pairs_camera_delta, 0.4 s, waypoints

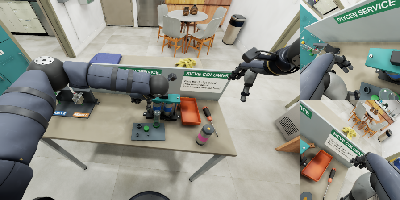R 325 -48 467, 0 67 74, 8 -74 67, 96, tips 15 -12 123, 21 106 124, 4 106 125, -13 107 122, -28 104 102. L -33 19 614, 0 67 74, 67 55 -50, 52, tips 15 -14 124, 23 -81 126, 6 -80 125, -10 -41 66, -22 -39 60. Base. Camera 1516, 0 -67 -74

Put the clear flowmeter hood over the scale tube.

R: position x=+0 y=+0 z=+0 | L: position x=+70 y=+24 z=+10 rotation rx=+0.0 ry=-4.4 rz=-5.0 grip=+1 thumb thumb_x=+0 thumb_y=+0 thumb_z=+0 index index_x=+0 index_y=-1 index_z=-1 middle middle_x=+0 middle_y=+0 middle_z=+0 ring ring_x=+0 ring_y=+0 ring_z=+0 little little_x=+0 little_y=+0 little_z=-1 | base forward=+0 left=+0 turn_left=+0.0
